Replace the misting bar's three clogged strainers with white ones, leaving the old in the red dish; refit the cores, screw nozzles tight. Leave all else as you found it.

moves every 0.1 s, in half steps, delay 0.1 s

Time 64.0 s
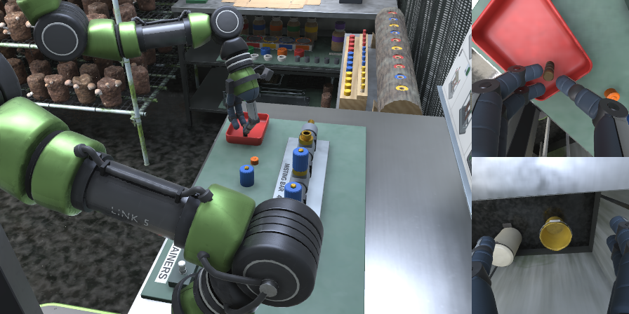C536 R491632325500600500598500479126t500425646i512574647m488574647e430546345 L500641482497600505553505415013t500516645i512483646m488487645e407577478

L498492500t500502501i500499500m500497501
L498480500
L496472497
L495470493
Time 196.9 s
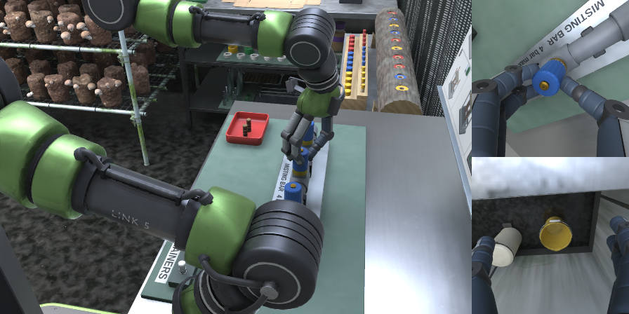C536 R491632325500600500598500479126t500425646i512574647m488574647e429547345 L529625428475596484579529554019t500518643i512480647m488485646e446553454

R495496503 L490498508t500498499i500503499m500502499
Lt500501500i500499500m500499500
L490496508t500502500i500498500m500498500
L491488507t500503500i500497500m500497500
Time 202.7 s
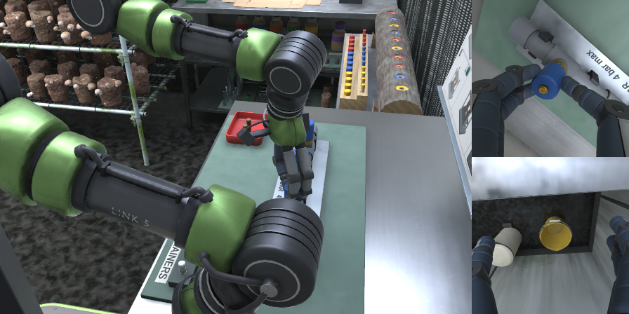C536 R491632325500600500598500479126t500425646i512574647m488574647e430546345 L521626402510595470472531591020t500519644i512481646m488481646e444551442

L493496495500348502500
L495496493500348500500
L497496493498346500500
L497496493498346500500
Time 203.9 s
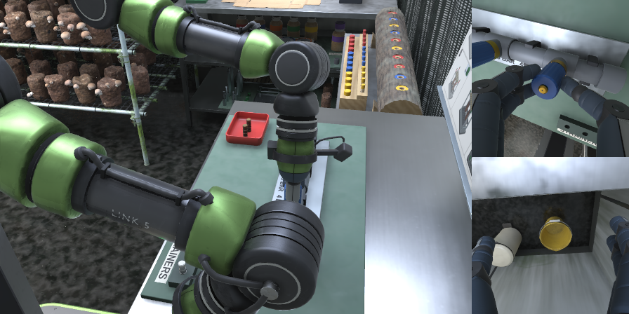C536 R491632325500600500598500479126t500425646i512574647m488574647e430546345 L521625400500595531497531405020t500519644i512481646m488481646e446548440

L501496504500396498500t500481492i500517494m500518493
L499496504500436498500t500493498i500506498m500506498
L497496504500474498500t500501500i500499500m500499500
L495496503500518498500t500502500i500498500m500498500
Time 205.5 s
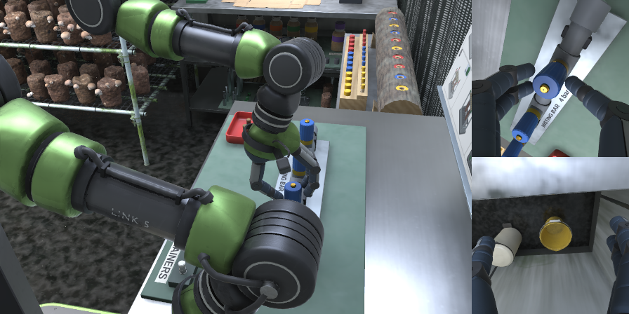C536 R491632325500600500598500479126t500425646i512574647m488574647e430546345 L520625402531595499405531502034t500526645i512474647m488475647e444551442

L499496508500652500500t500501500
L501496506500652500500
L501498506500652500500
L503498505500652500500
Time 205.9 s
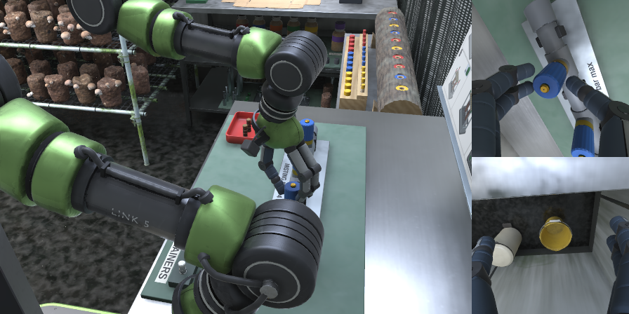C536 R491632325500600500598500479126t500425646i512574647m488574647e430546345 L521625402519595475442532575035t500527645i512474647m488474647e444551442

L501498504500652500500
L502498502502652500500
L502498500500652498500
L502498498500652498500
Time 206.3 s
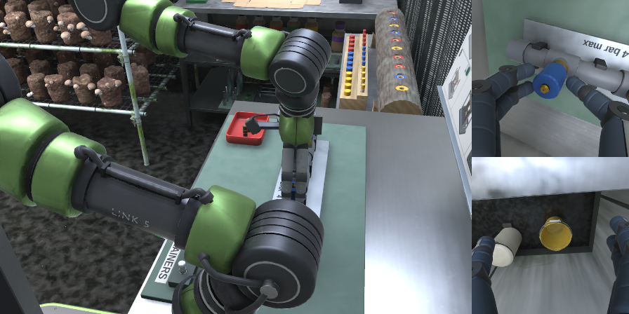C536 R491632325500600500598500479126t500425646i512574647m488574647e430546345 L521625402492595469522532592035t500527645i512474647m488474647e445549442

L502498498500650498500t500496500i500504500m500504500
L502496498500630498500t500495500i500505500m500505500
L500498500500604498500t500495500i500505500m500505500
L498498502500564498500t500495500i500505500m500505500
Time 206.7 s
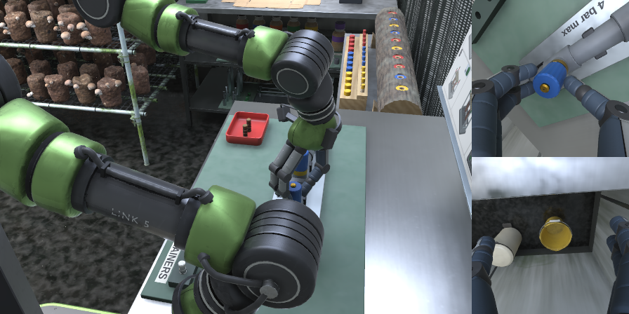C536 R491632325500600500598500479126t500425646i512574647m488574647e430546345 L522625402472595485583531546029t500523645i512478647m488478647e447547441

Lt500501500i500505500m500505500
Lt500490496i500508497m500508497
Lt500479491i500516494m500515494
Lt500471486i500521491m500521491
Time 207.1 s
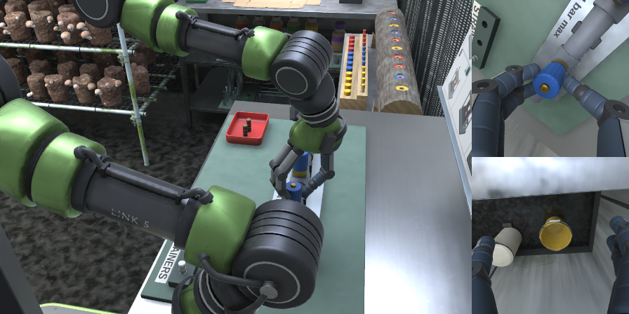C536 R491632325500600500598500479126t500425646i512574647m488574647e430546345 L522625402471595491591531528023t500521645i512481646m488481646e446548441

Lt500473487
L495496503500486502500t500478490i500518493m500518493
L495496505500460502500t500482493i500516494m500515494
L493496507500424500500t500484494i500514495m500513495
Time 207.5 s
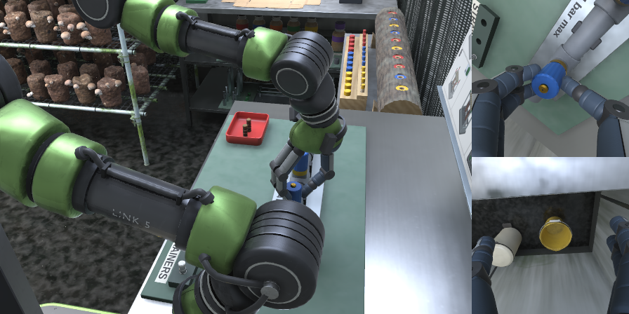C536 R491632325500600500598500479126t500425646i512574647m488574647e430546345 L522625402471595490590531531021t500519644i512481646m488482646e446548441

L490496508500388500500t500485495i500513496m500512496
L490496508500364500500t500486495i500512496m500511496
L489496506500352500500t500487496i500511497m500510497
L487496506500348500500i500510497
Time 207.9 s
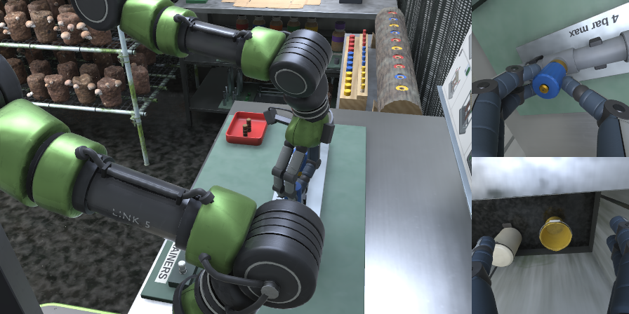C536 R491632325500600500598500479126t500425646i512574647m488574647e430546345 L522625402483595474553531579022t500520644i512481646m488482646e446549442

L487496504500348500500t500488496
L487496502500348502500
L488496498500348502500i500509496m500510496
L489496496500348502500
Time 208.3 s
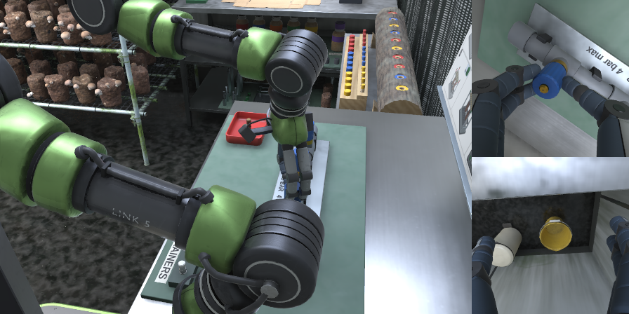C536 R491632325500600500598500479126t500425646i512574647m488574647e430546345 L521625402510595470471531591022t500520644i512481647m488481646e444551442

L490496496500348502500m500509497
L493496495500348502500t500488497i500509497
L493496493500348500500t500489497
L495496493500348500500
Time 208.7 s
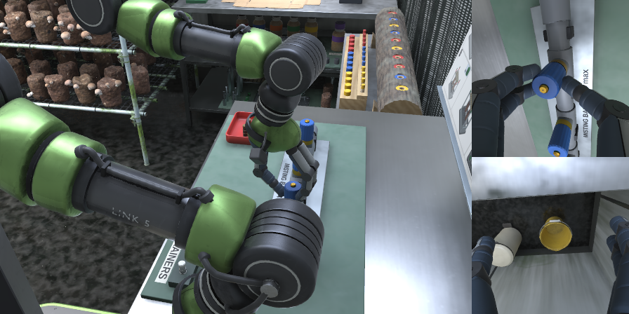C536 R491632325500600500598500479126t500425646i512574647m488574647e430546345 L520625402529595489411531534022t500520645i512481646m488481646e444551442

L497496493500346500500
L499496494498346500500
L501496494498346500500
L503496496498348498500
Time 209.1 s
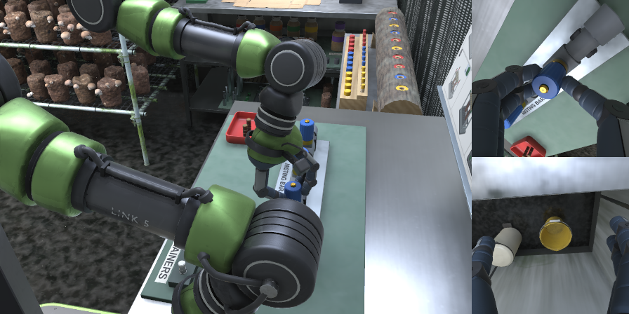C536 R491632325500600500598500479126t500425646i512574647m488574647e430546345 L520625401526595516418531452022t500520645i512481646m488481646e444550441

L504496499500348498500
L504496499500348498500
L506496501500348500500
L506496503498360500500
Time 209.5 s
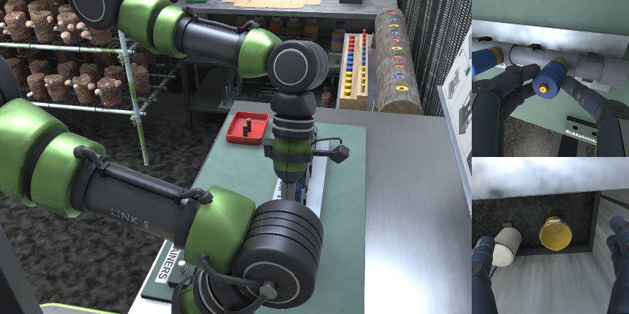C536 R491632325500600500598500479126t500425646i512574647m488574647e430546345 L521625401504595531487531406022t500520645i512481646m488481646e446548440

L504496503498382498500
L501496504500416498500t500494498i500505498m500505498
Lt500501500i500500501m500501500
L498498502500498500500t500502500i500499500m500499500
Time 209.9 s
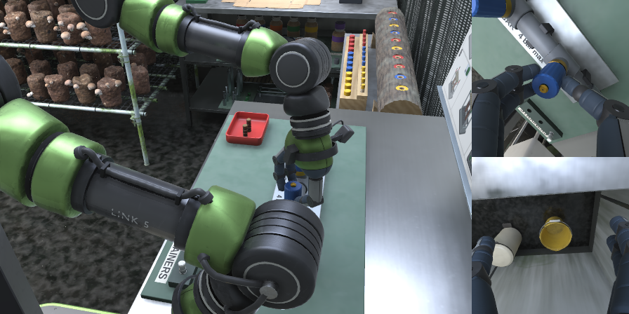C536 R491632325500600500598500479126t500425646i512574647m488574647e430546345 L521625401484595527547531417023t500520645i512480646m488480647e446547440

L494498501500536500500t500503500i500497500m500497500
L492498501500576500500t500503500i500496500m500496500
L489498502500612500500t500503500i500496500
L487498502500636500500m500496500
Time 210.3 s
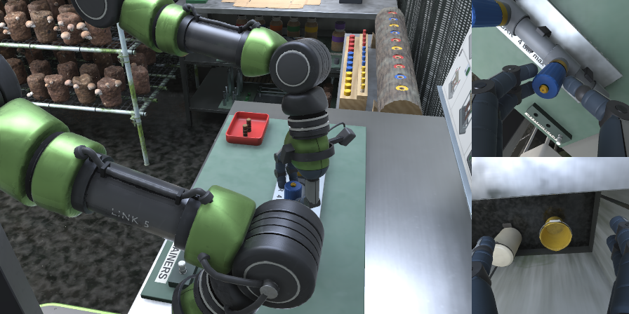C536 R491632325500600500598500479126t500425646i512574647m488574647e430546345 L521625401489595529534531411029t500523645i512478647m488478647e446547440

L487498504500648500500t500502501
L489498504498652500500i500499500
L491498505498652500500
L493498507500652502500t500501500
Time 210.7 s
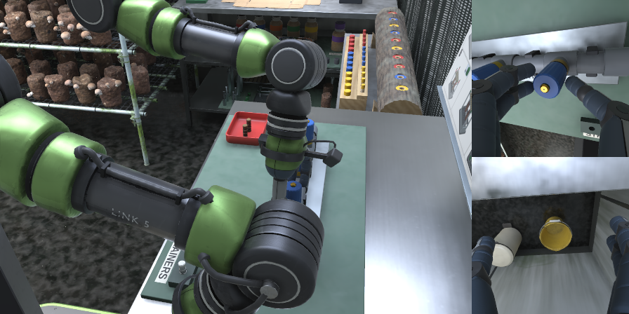C536 R491632325500600500598500479126t500425646i512574647m488574647e430546345 L520625401517595526448531421035t500526646i512475647m488474647e445549441

L492498509500652502500
L494498509500652502500
L494498509500652502500
L497498508500652500500
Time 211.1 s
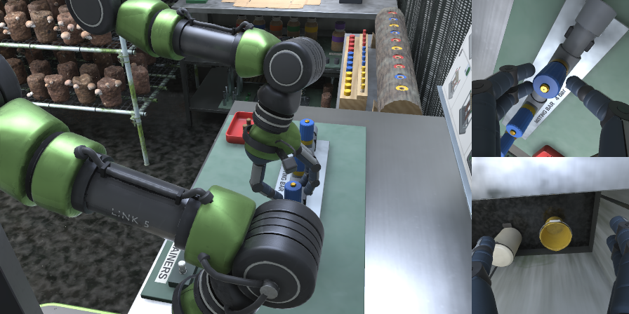C536 R491632325500600500598500479126t500425646i512574647m488574647e430546345 L520625402531595503405531491036t500527646i512475647m488474647e444551442

L499496508500652500500
L501498506500652500500
L501498506500652500500
L501498504502652500500
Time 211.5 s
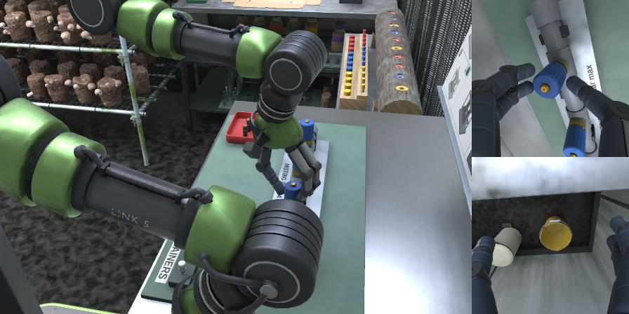C536 R491632325500600500598500479126t500425646i512574647m488574647e430546345 L521625402522595477434532568036t500527646i512475647m488474647e444551442

L503498505502652500500
L504496503502652500500
L502498502500652500500
L502498500500652500500
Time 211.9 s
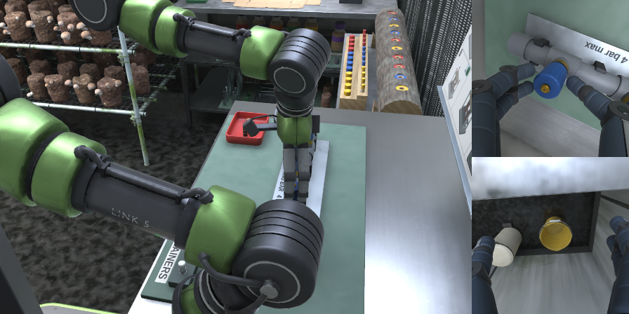C536 R491632325500600500598500479126t500425646i512574647m488574647e430546345 L521625402496595469512531594036t500527646i512475647m488474647e445549442

L502498500500652498500
L502496498500640498500t500495500i500506500m500505500
L500498498500618498500
L500498500500584498500t500495500i500506500m500505500
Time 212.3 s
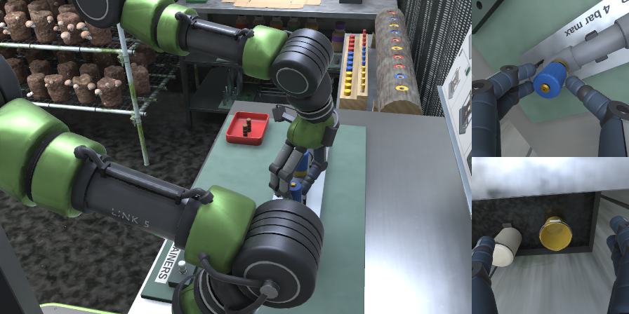C536 R491632325500600500598500479126t500425646i512574647m488574647e430546345 L522625402474595483579531552031t500525646i512477647m488476647e446548441

L498498502500546500500t500495500i500505500m500505500
Lt500499500i500501500m500501500
L495498503498504500500t500496498i500504498m500503499
Lt500492497i500507497m500505498
